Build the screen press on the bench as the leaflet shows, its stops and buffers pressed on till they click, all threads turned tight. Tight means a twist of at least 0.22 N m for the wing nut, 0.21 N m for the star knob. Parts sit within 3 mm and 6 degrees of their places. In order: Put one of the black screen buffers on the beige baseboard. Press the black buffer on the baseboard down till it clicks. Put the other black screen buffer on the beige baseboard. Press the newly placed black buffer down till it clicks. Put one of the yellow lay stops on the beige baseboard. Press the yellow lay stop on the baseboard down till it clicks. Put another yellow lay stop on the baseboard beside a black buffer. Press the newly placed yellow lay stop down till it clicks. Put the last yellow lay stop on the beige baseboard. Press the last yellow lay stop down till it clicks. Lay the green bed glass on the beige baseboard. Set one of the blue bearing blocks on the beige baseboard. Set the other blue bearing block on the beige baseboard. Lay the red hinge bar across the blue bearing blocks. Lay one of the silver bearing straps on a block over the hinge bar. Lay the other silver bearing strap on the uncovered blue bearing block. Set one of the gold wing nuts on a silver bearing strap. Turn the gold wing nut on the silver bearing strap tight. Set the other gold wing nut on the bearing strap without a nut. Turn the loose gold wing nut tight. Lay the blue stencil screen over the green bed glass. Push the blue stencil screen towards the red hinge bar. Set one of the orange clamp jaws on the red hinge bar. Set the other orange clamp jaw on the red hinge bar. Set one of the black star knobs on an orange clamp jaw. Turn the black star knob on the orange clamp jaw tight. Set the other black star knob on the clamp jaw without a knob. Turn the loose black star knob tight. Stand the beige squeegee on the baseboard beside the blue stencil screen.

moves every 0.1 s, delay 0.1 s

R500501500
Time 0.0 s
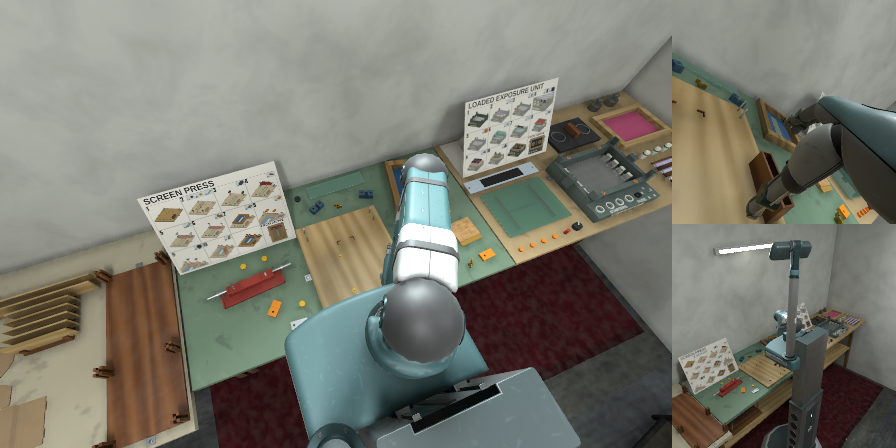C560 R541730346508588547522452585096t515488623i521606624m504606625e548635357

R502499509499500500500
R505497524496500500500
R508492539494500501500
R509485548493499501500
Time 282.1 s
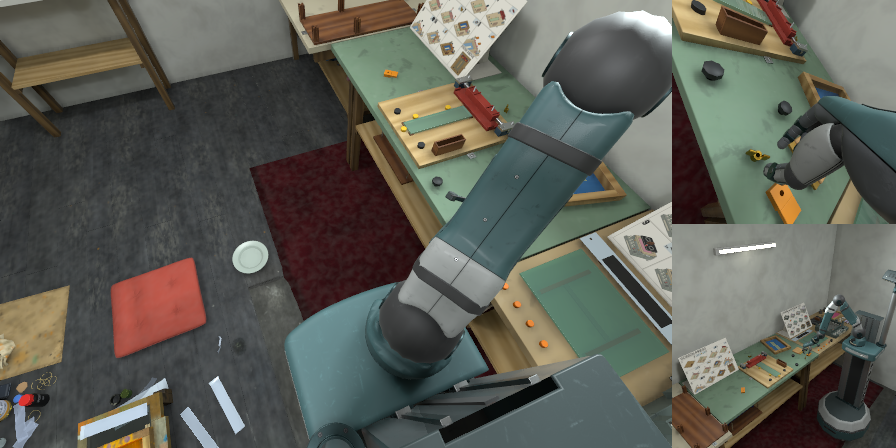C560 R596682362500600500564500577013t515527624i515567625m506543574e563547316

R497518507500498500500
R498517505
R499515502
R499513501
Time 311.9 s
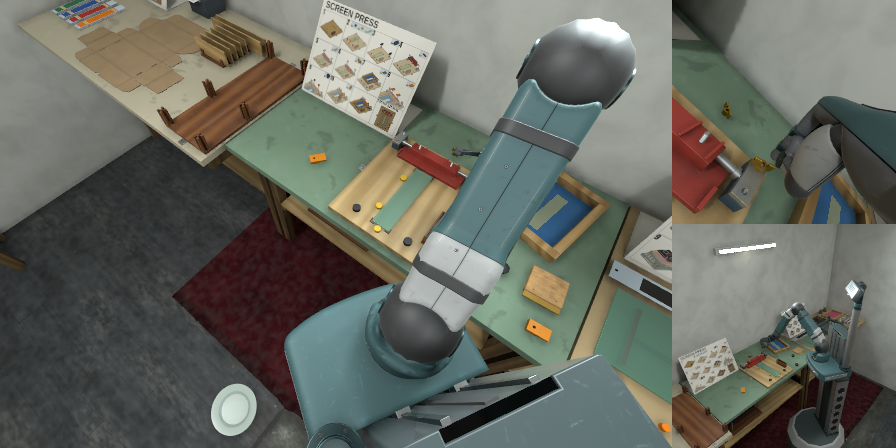C560 R607672400510598514554483583000t521544580i518546624m506544574e563553326

R502507505
R504512509
R503516508
R502517503
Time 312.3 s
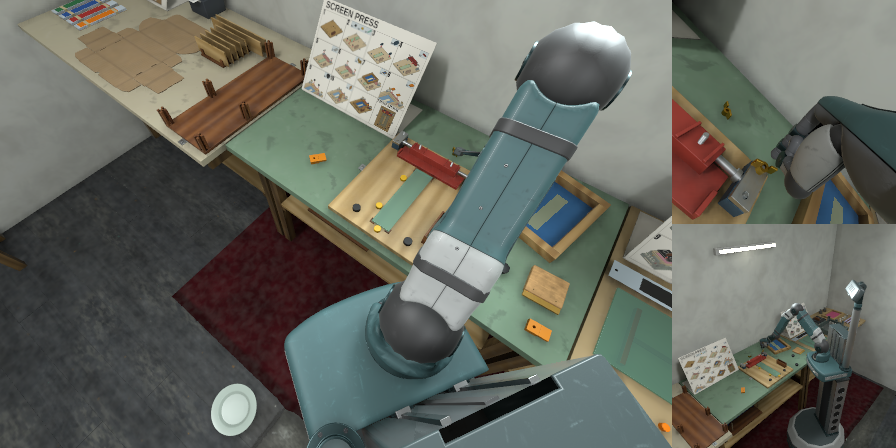C560 R608675402510598514554483583000t521544580i518548625m506544574e564555328

R502512498
R503505495500501500500
R504501494
R504500494500501500500
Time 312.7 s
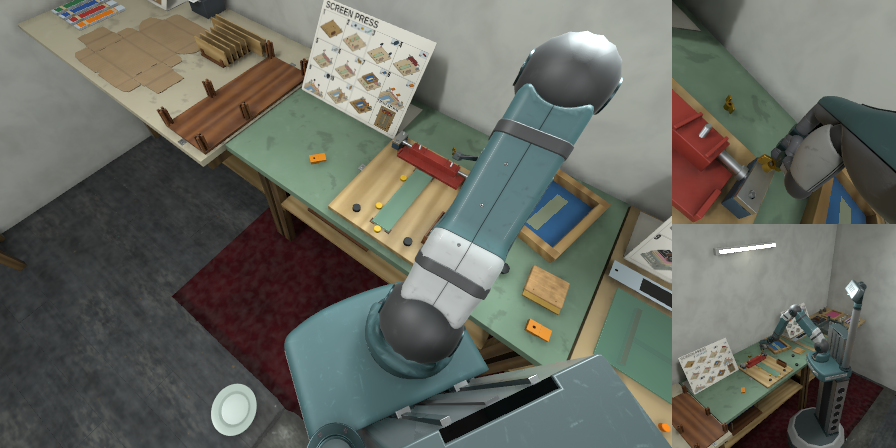C560 R609679401510599514554483582000t521544580i518548625m506544574e566558330

R503501493500501500500
R502501492500501500500
R501501492500501500500
R499501491500501500500i500498499
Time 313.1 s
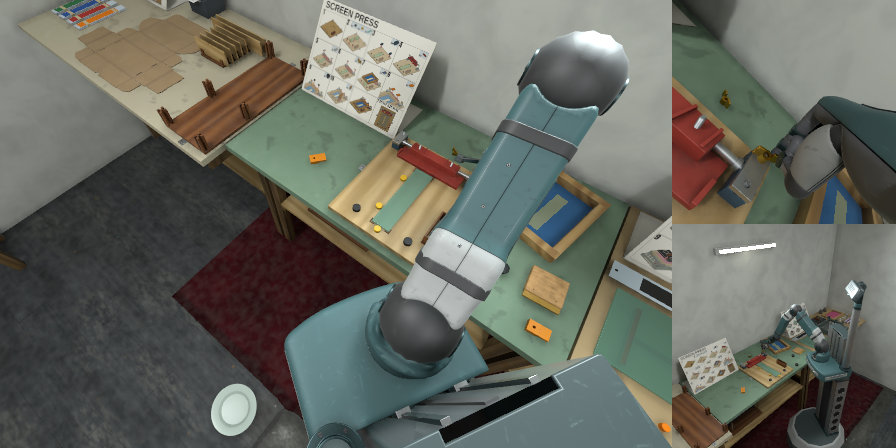C560 R610679399510598514555483581000t521544580i517550625m506544574e566557328

R496501491i500497499
R493501493
R491501496500499500500i500498499
R491501498i500496499
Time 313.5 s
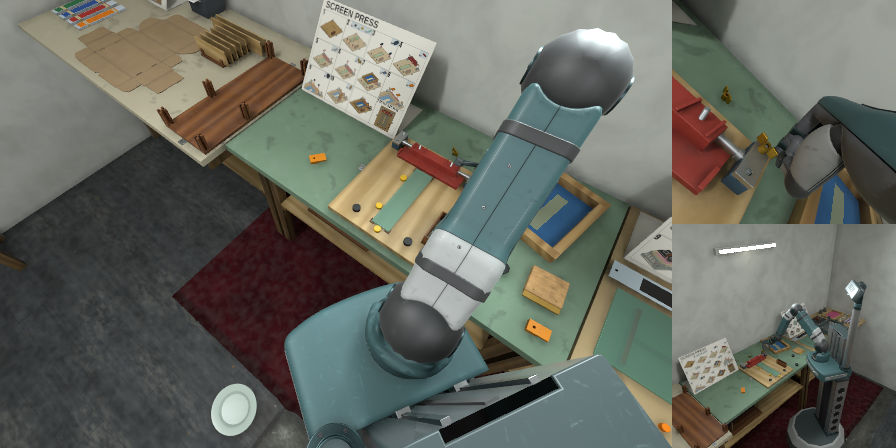C560 R609679396510598514556482581000t521544580i517552626m506544574e566556327

R493501499500499500500
Ri501491497
Ri501492497
Ri501493498
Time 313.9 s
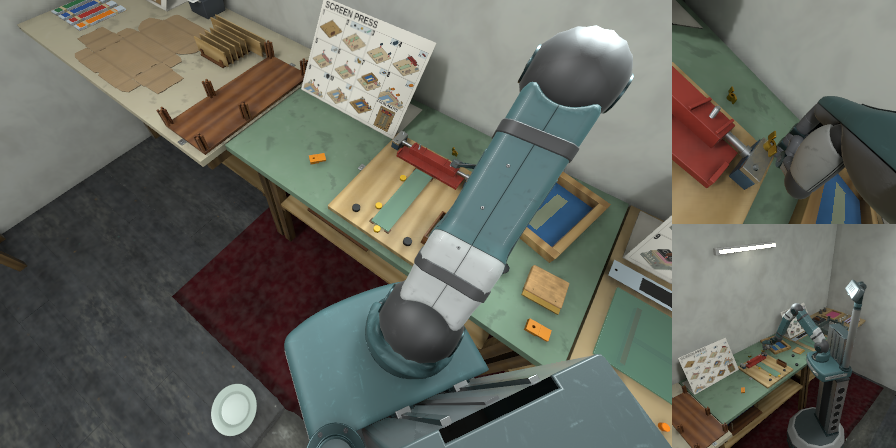C560 R606679395510598515555482582000t521544580i517551626m506544574e565556327

Ri501494498
Ri500496499
R499501501
R500500501i500497499
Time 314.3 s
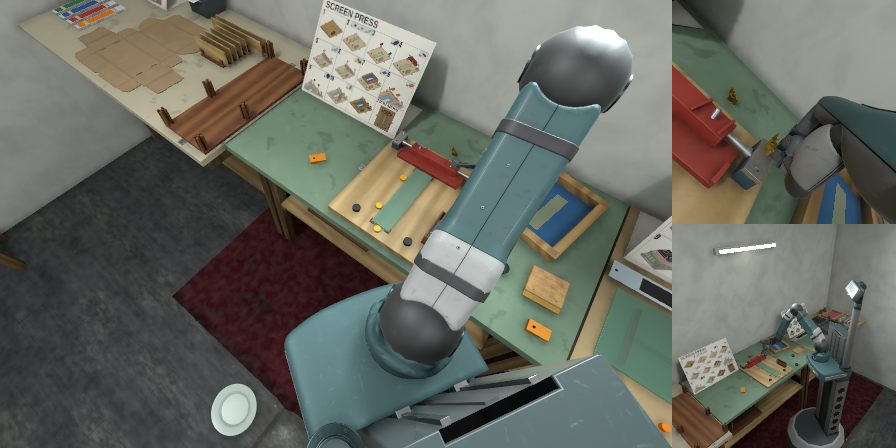C560 R606679395510598515555482582000t521544580i517546624m506544574e565556327

R498499502
R494500503500499500500
R492500505500498500500i500499500
R492501507500498500500
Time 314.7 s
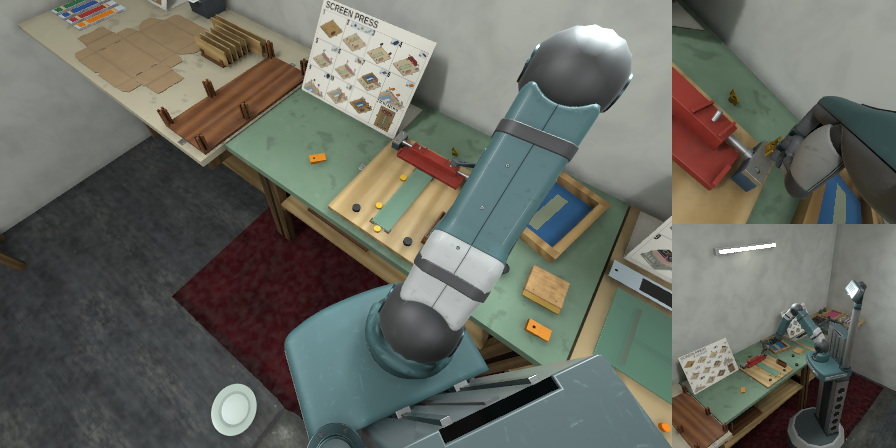C560 R605678396510598515555483582000t521544580i518545624m506544574e564555327

R495501507500498500500
hold
hold
hold
